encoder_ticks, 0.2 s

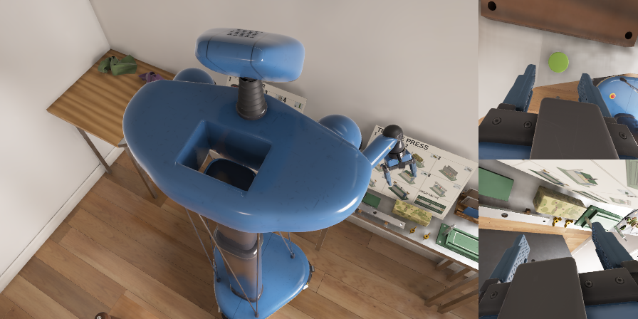R joints 22 13 94 -32 -105 -67, 432 -485 180, -21 -47 -86, 61 -75 26, 94. L joints 68 17 74 19 -85 -72, 329 633 80, 34 -2 -94, -6 -100 0, 64. Torso joints 800. Base. Camera -506 -278 1549, 45 28 -85, 44 -89 -6
2304,2195,3118,1682,848,1284,94,2818,2236,2892,2262,1086,1230,64,800,0,0,2048

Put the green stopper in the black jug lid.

2304,2195,3117,1683,848,1284,94,2808,2245,2843,2262,1128,1226,64,800,0,0,2048
